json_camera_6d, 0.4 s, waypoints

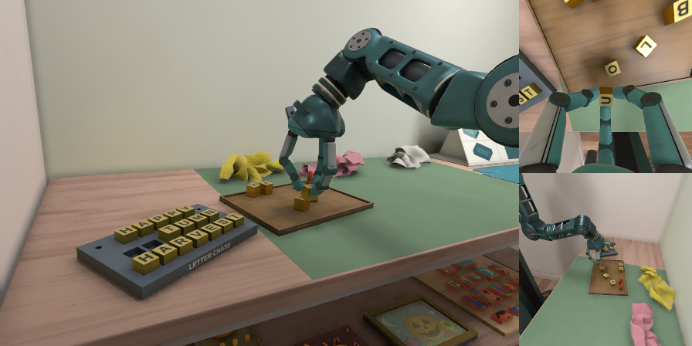R 94 21 606, -7 96 28, 100 8 -5, 23, tips 0 -19 152, 18 11 152, -16 9 152. Camera 248, 6 -96 -26
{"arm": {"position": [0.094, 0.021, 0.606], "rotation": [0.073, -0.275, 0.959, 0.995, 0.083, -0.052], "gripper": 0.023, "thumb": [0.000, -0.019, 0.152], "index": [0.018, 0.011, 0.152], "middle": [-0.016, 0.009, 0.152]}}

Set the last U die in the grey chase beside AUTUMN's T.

{"arm": {"position": [0.082, 0.011, 0.595], "rotation": [-0.224, -0.358, 0.906, 0.968, 0.025, 0.249], "gripper": 0.007, "thumb": [0.000, -0.011, 0.149], "index": [0.008, 0.004, 0.147], "middle": [-0.007, 0.005, 0.148]}}
